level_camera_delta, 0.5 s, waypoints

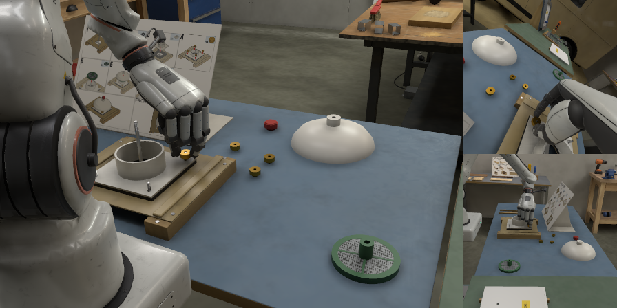R -115 454 881, -1 100 1, 85 1 -53, 5, tips 14 47 177, 28 83 178, 9 63 99, -14 58 88, -30 57 80. Base. Camera 526, -2 47 88, 100 4 0

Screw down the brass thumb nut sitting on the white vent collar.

R500500501500500500506t509496499i493506500m500500499r500500499l500500500 B500500500
